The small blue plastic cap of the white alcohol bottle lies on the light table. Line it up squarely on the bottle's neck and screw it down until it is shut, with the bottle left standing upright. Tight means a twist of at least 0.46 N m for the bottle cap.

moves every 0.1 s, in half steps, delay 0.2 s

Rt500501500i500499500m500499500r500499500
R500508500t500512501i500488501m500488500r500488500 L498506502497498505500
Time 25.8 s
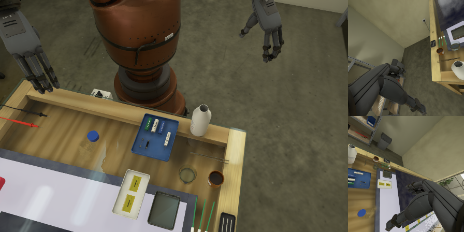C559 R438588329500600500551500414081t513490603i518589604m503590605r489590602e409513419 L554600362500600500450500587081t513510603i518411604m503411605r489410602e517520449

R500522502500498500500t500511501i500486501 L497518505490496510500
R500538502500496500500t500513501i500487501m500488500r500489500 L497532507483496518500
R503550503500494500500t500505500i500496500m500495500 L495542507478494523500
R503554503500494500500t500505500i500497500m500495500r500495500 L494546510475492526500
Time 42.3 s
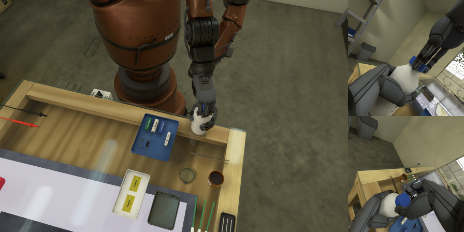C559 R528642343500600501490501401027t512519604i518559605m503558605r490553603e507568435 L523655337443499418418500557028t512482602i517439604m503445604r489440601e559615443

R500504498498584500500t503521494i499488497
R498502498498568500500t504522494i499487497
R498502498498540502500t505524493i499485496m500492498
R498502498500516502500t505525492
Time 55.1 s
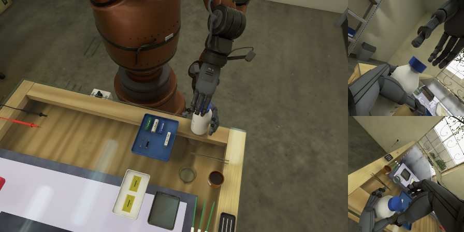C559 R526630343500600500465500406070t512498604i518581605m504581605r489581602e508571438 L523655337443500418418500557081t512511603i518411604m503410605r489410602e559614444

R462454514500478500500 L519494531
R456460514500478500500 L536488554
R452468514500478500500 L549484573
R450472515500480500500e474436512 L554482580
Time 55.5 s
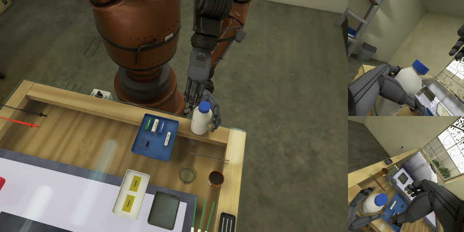C559 R518621345500600501479501402070t512498604i518581605m504581605r489581602e505556443 L527654343443500418418500557081t512511603i518411604m503410605r489410602e564612449

R454480516500482502500e473444508 L549484573
R462486512500486502500 L537488559
R473492508500490500500 L528492543
R482496504500492500500 L518494527
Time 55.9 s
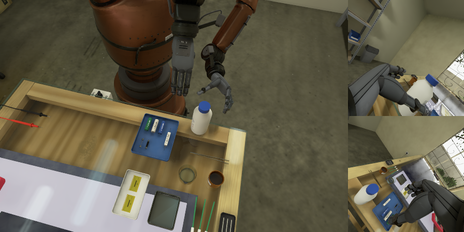C559 R508617349500600501493500400070t512498604i518581605m504581605r489581602e499544444 L539650360443500418418500557081t512511603i518411604m503410605r489410602e575607462

R492498502 L509496512
hold
hold
hold
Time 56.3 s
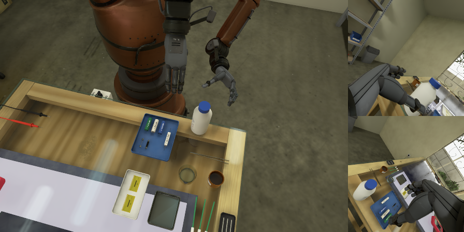C559 R507616349499600500496500400070t512498604i518581605m504581605r489581602e497540444 L540650362443500418418500557081t512511603i518411604m503410605r489410602e577605465

hold
R498498502
R498496502
hold
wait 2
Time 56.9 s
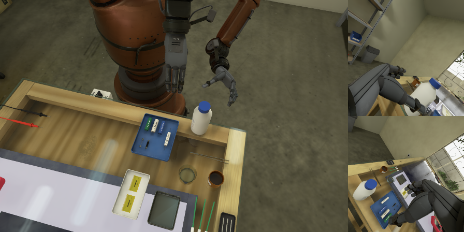C559 R507616349499600500496500400070t512498604i518581605m504581605r489581602e497540444 L540650362443500418418500557081t512511603i518411604m503410605r489410602e576605465

hold
hold
hold
hold
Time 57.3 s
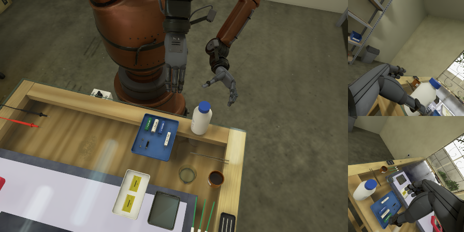C559 R507616349499600500496500400070t512498604i518581605m504581605r489581602e497540444 L540650362443500418418500557081t512511603i518411604m503410605r489410602e576605465

hold
hold
hold
hold
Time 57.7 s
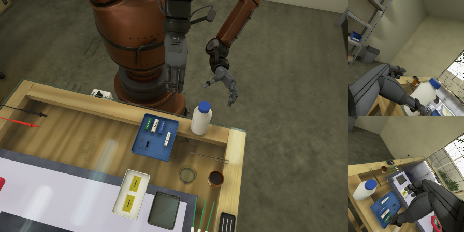C559 R507616349499600500496500400070t512498604i518581605m504581605r489581602e497540444 L540650362443500418418500557081t512511603i518411604m503410605r489410602e576605465

done
